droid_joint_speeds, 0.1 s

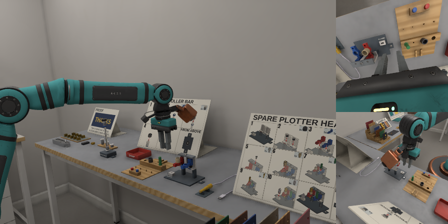R joints 4 16 82 0 81 -20, 817 -50 124, 1 0 -100, -29 96 -1, 26. Camera 286 -1141 491, 45 88 -18, 88 -46 -8

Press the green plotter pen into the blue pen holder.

[-0.15, -0.02, 0.14, 0.00, -0.12, 0.15, 0.77]
